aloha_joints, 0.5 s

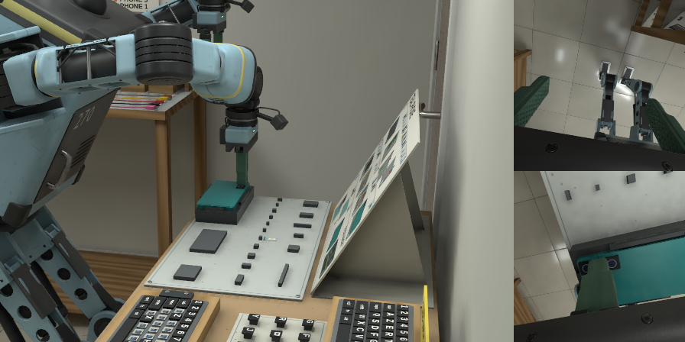R joints 132 20 -111 105 -80 71 81, 459 -59 904, 1 0 -100, -1 -100 0, 0. L joints 140 57 -77 131 122 -105 80, 328 230 1105, 0 0 -100, 0 -100 0, 110. Torso joints 400. Base. Camera 757 -1616 1405, -16 94 -29, 98 17 1
[2.450, 0.991, -1.345, 2.286, 2.124, -1.830, 1.394, 1.00, 2.310, 0.354, -1.942, 1.827, -1.399, 1.247, 1.414, 0.00, 0.400, 0.000, 0.000, 0.000]

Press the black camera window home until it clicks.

[2.452, 0.991, -1.344, 2.287, 2.126, -1.831, 1.397, 1.00, 2.324, 0.364, -1.940, 1.831, -1.381, 1.255, 1.359, 0.00, 0.400, 0.000, 0.000, 0.000]
